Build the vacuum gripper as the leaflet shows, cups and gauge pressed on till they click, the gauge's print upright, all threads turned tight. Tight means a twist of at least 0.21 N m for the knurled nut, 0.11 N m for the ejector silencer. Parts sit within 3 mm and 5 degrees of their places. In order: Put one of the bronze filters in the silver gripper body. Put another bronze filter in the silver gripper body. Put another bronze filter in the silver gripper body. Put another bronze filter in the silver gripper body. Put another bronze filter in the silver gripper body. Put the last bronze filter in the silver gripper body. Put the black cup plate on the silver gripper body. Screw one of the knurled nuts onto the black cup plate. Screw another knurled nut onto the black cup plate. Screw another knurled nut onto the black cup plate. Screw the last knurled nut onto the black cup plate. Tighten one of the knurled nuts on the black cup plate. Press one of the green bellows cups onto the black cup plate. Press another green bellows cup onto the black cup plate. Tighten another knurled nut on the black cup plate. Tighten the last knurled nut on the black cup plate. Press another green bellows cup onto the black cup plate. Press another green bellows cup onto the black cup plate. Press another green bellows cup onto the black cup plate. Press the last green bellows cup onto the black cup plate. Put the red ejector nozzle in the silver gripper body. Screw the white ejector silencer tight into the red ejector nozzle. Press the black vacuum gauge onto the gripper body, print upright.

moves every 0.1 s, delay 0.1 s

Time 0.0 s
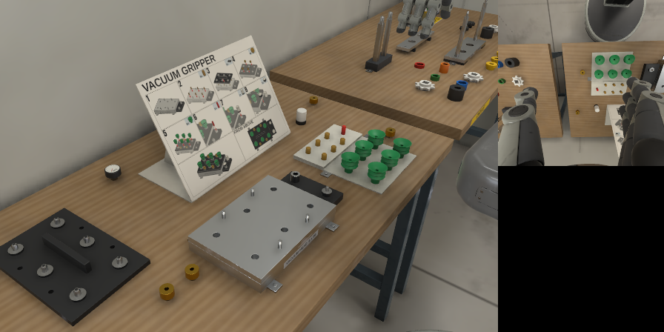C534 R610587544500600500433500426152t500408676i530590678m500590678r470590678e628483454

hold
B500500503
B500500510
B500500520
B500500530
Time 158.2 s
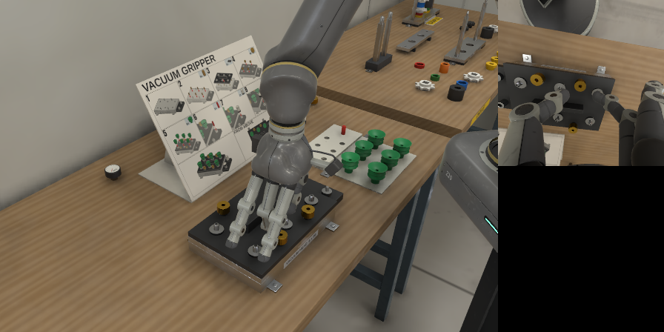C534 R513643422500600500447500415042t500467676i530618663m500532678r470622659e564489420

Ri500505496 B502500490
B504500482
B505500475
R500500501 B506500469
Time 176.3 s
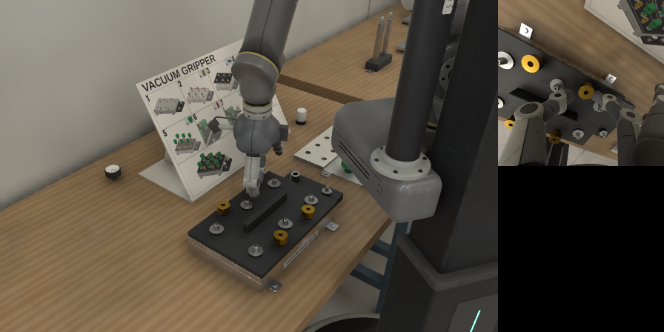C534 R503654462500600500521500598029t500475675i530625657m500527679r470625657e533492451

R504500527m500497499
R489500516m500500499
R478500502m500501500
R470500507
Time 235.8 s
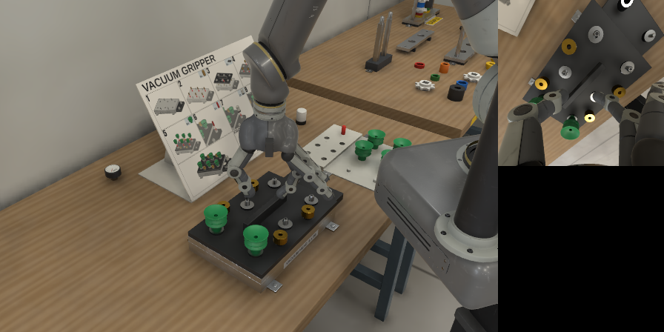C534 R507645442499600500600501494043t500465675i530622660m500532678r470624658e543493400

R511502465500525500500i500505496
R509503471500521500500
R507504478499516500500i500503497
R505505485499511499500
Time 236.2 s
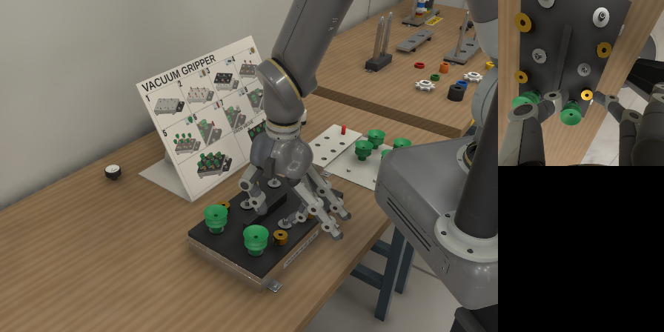C534 R512646427499600500590501456043t500465675i530624657m500532678r470624657e547492389

R503503492500505499500
R501501497500501500500
R500500500
hold
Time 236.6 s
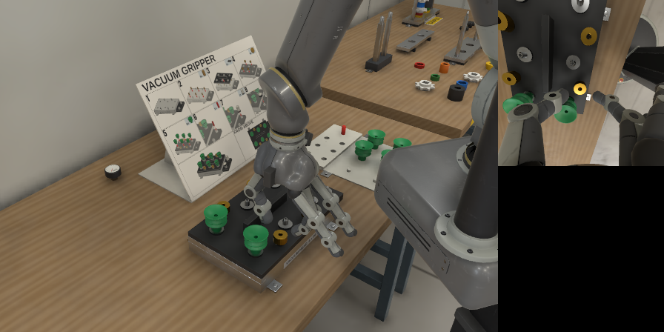C534 R514647422500600500585500447043t500465675i530625657m500532678r470624657e547492386

hold
hold
R500509500t500504500m500496500
R500518500
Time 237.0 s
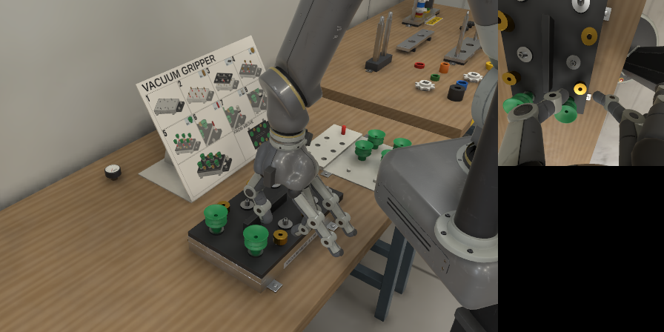C534 R513647422500600500585500447043t500465675i530625657m500532678r470624657e547492386

R500519500
R500515500t500504500m500496500
R501508500t500504501m500496501
hold
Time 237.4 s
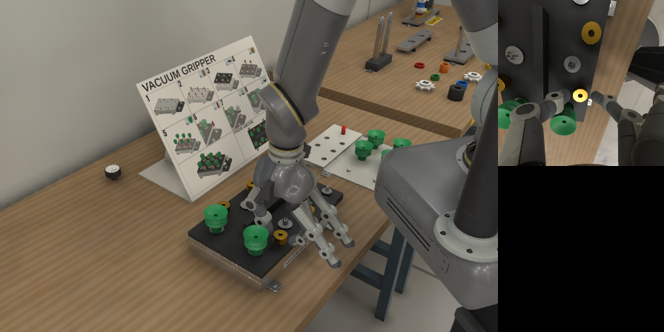C534 R513655422500600500585500447035t500469675i530625657m500528678r470624657e540496389

Rt500504500m500496500
Rt500505500m500494500
Rt500505500m500494500
Rt500501500m500495500
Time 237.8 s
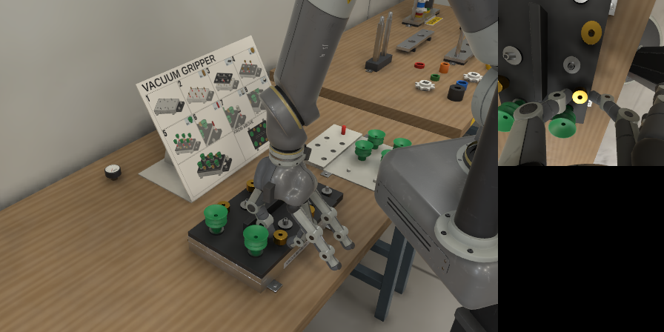C534 R513655422500600500585500447026t500473676i530625657m500523678r470624657e540497390

Rt500503499m500496498
R500500500500502500500t500518493i500495504m500474488r500496504
R500500500500509500500t500532485i500493506m500456474r500493506
R500500500500515500500t500538480i500493506m500447465r500493506
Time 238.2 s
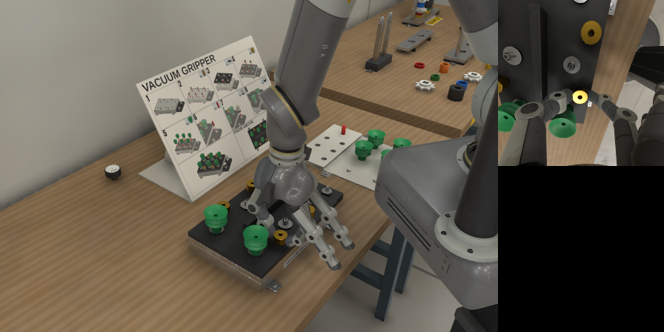C534 R513655422500600500584500446022t500475676i530624657m500520678r470624658e539497389

R500500500500518500500i500492506r500492506
R500499500500517500500i500492506r500492506
R501500500500497500500i500492506r500492506
Ri500492505r500492505
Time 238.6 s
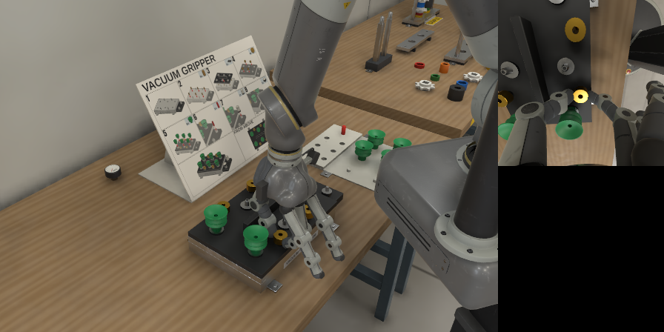C534 R513656422500600500569500428019t500476675i530615665m500519677r470615665e539498386

Ri500492505r500492505
Ri500492505r500493504
Ri500492505r500493504
R503499503501501500500i500492504r500494503
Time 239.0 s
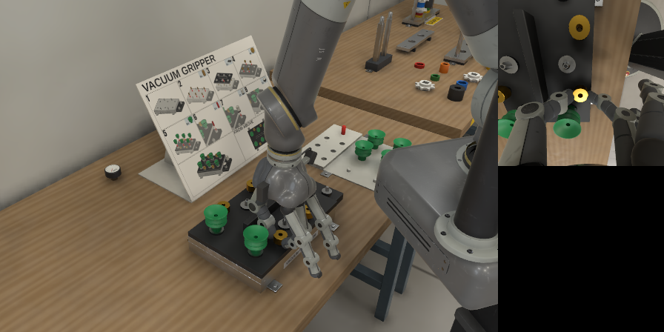C534 R513656422500600499575500434018t500477675i530605671m500518677r470605671e539498387

R504499504501510500500
R505499505501518500500i500496502r500496502
R505499506501514500500i500496501r500496502
hold
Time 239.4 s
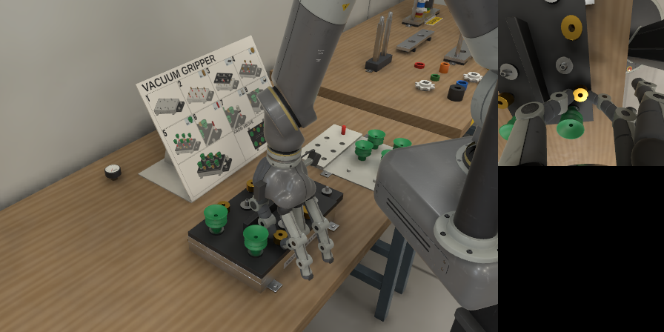C534 R512656422500600500565500424017t500477675i530597675m500518677r470599674e538498385

hold
R507499505501510499500
R507499505501517499500
R507499505501513500500
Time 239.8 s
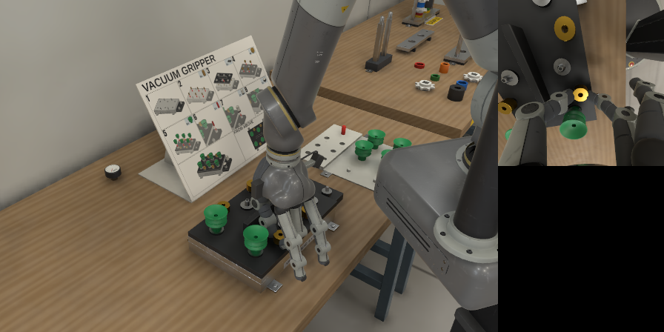C534 R512656422500600500558500418017t500477675i530594676m500518677r470596676e538499383

hold
hold
R501499501500500500500
hold
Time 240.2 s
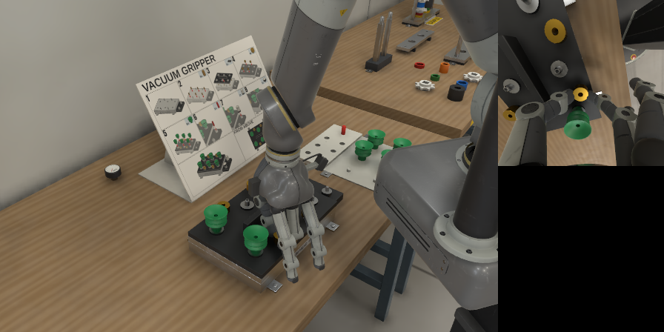C534 R512656422499600500549500413017t500477675i530594676m500518677r470596676e538499382

hold
hold
R500500500500500500500
hold
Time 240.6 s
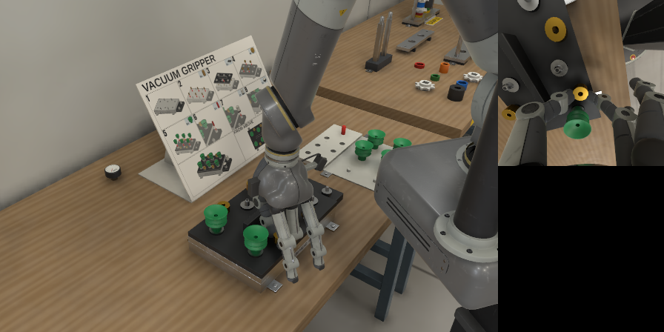C534 R512656422500600499550500414017t500477675i530594676m500517677r470596676e538500382

hold
hold
R502499501t500534483m500452468r500498500
R505499503501502500500t500517493m500474488r500499500
R508499505502503500500t500499500m500499500r500501500
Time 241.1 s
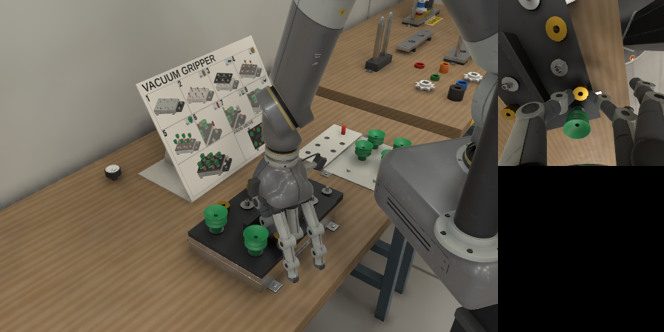C534 R512656422500600499551499414016t500478675i530594676m500517677r470595676e538500383

R509499506t500499500m500501500
R508499505t500498500m500502500
Rt500498499m500501499
R501498501t500491500i500510495m500509499r500509495
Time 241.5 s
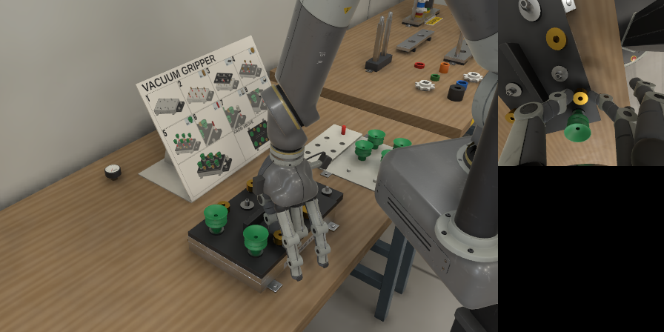C534 R514655423500600500549501413024t500474675i530594676m500522678r470597676e538499383

R501489502t500481500i500516492m500520499r500515491
R502480504t500482501i500522488m500523500r500516490
R508480515500502500500t500488501i500516490m500514501r500516489
R515485528500503499500i500514490m500505501r500514489
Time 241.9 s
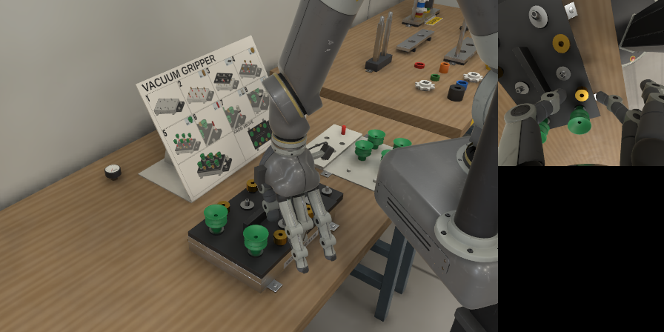C534 R515649425499600501549501413059t500459675i530612667m500541677r470611668e542496382

R521491541500504499500i500509492r500511492
R526495548500505500500
R530498552500506500500t500499500i500503497r500503497
R530499552500506500500r500501499
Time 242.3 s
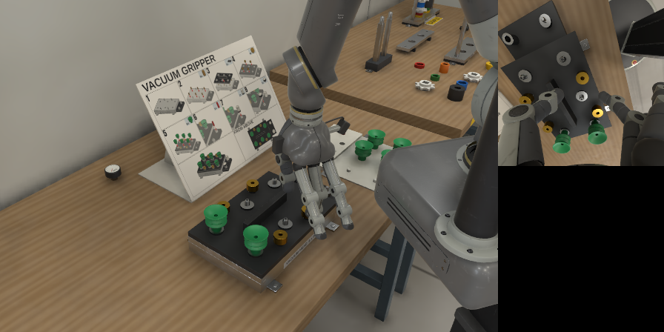C534 R525646443500600500543500410063t500456676i530623658m500543678r470624658e544493392

R530500552501506500500r500501499
R531500551501506499500
R532500551500505499500
R532499551500505500500
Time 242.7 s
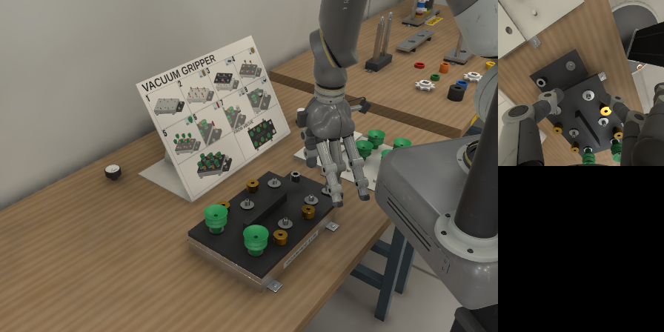C534 R539646466500600500535500406064t500456676i530624657m500543678r470625657e542495408

R533499551501506500500
R533500550501506500500
R533500549501505500500
R534500550501506500500
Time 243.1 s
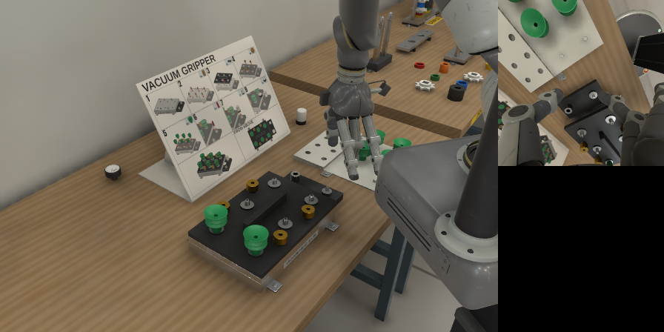C534 R554646489500600500527500404064t500456676i530624657m500543678r470625657e541499426

R534501549501506500500
R533503547501505500500
R529507540500505500500
R525510533500504500500
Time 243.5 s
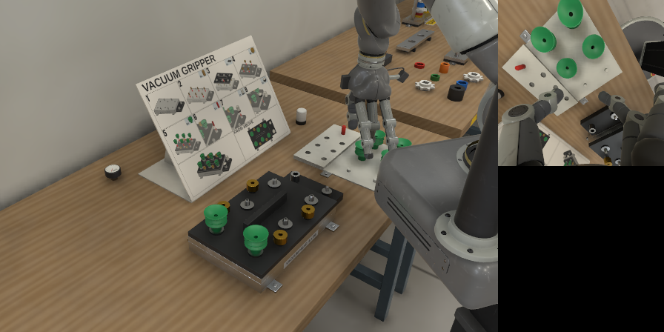C534 R568647510500600500518500402064t500456676i530624657m500543678r470625657e543506444

R518512524501503499500
R511512515
R505508506501501500500
hold
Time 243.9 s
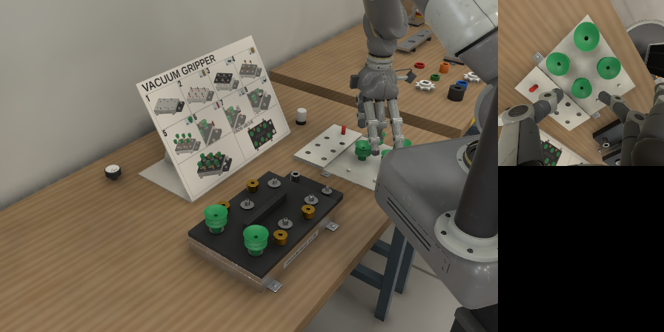C534 R575652519500600500515500401064t500456676i530624657m500543678r470625657e544513455

hold
hold
R497510498t500504500m500496500
R496521496t500505500m500495500
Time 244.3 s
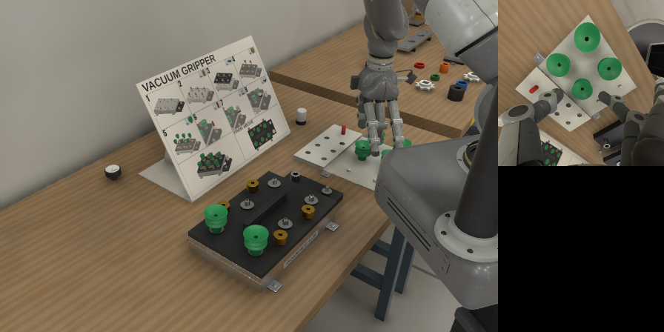C534 R575652519500600500514500401064t500456676i530624657m500543678r470625657e545514456

R496524497t500505500m500495500
R497521498t500505500m500495500
R499517498t500505500m500495500
R500514499t500505500m500495500
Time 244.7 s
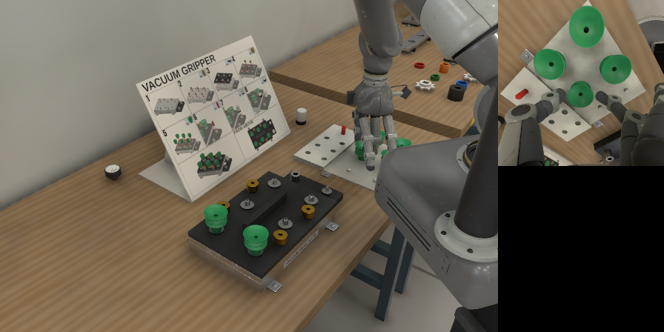C534 R574662518500600500514500401053t500461676i530624657m500537678r470625657e543519460

R500508500t500505500m500495500
Rt500506500m500494500
Rt500506500m500495500
Rt500506500m500494500
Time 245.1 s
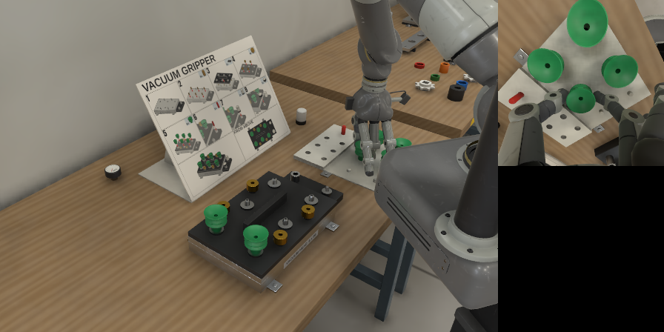C534 R574665518500600500514500401042t500466676i530624657m500531678r470625657e543521462

Rt500508498i500498502m500487496r500497503
Rt500516494i500494505m500473490r500493506
R500498500t500524491i500493506m500462484r500493506
R500488500t500523491i500492506m500464485r500492506
R498475498500499500500t500524491i500492506m500463484r500492506
